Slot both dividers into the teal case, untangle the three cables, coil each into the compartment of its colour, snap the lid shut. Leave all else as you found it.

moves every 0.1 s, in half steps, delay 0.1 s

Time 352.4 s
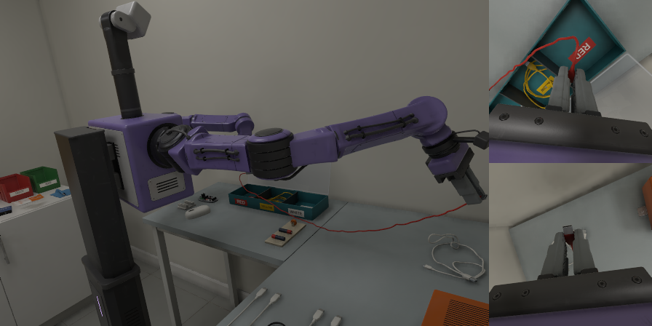C515 R618581424549587490431532435014e508539415 L494607607500600500511500599010e411544623

hold
hold
hold
R500500500
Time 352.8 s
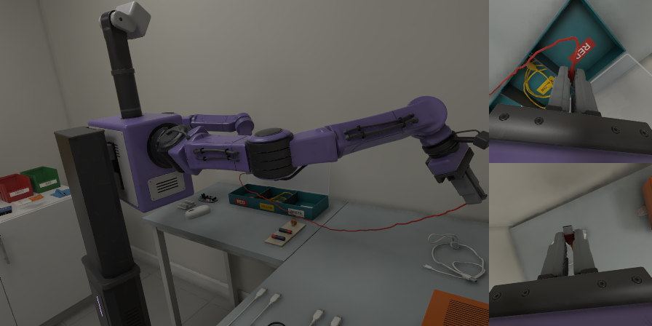C515 R618581424549586490431532435014e508539415 L494607607500600500511500599010e411544623

hold
hold
hold
hold
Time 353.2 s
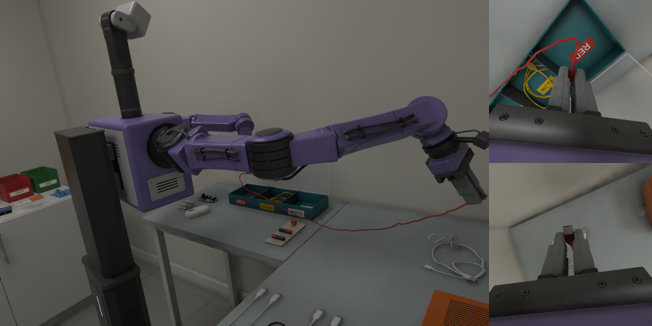C515 R618581424549586490431532435014e508539415 L494607607500600500511500599010e411544623

hold
hold
hold
R498520504 L501524502500496500500
